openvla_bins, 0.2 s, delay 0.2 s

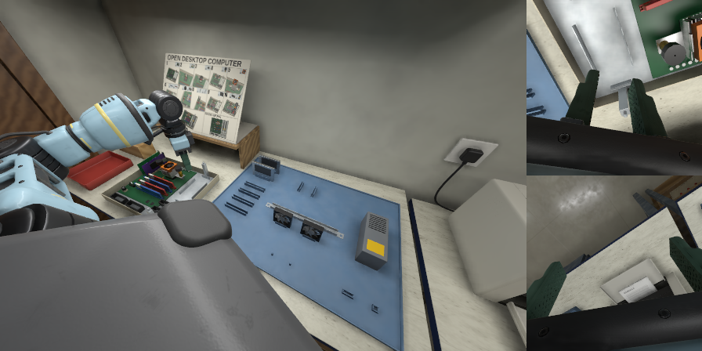R 402 233 -101, 0 75 66, -66 -50 56, 110. L -275 -42 633, 0 75 66, -52 -57 64, 32. Base. Head 49 41. Camera 509, 0 -75 -66

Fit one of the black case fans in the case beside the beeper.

128 128 128 128 128 128 255 163 140 116 127 150 146 75 128 128 128 128 128
